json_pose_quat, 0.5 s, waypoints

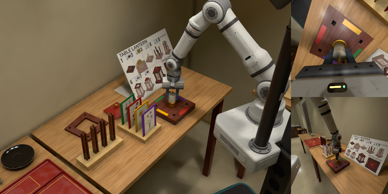R 491 219 83, 0 0 -100, 50 87 0, 37. Base. Camera -717 1010 1193, 70 -37 -61, -46 -89 0
{"arm": {"position": [0.491, 0.219, 0.083], "rotation": [0.000, 0.258, 0.966, 0.002], "gripper": 0.037}, "base": [0.000, 0.000, 0.000]}

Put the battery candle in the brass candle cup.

{"arm": {"position": [0.491, 0.219, 0.082], "gripper": 0.050}}
